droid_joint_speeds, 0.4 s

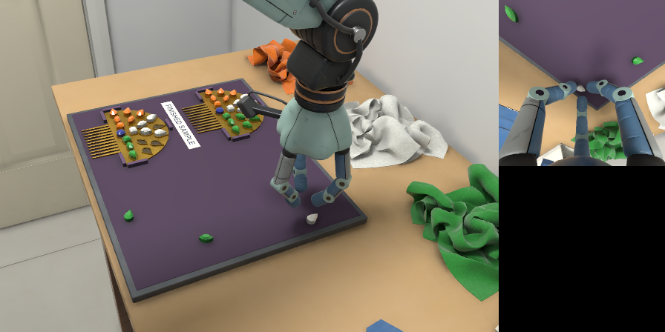R joints -4 45 73 0 54 -8, 590 46 859, -1 1 -100, 98 22 -1, 20, tips 0 -18 147, 15 9 147, -15 9 147. Torso joints 251. Base. Camera 278 -388 1335, 36 69 -63, 90 -43 3

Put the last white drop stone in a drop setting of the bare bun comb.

[0.05, 0.04, -0.07, 0.00, 0.02, -0.17, 0.86, 0.000, 0.000, 0.000, 0.000, 0.000, 0.000, 0.000, 0.000, 0.000, 0.000, 0.000, 0.000, 0.000]
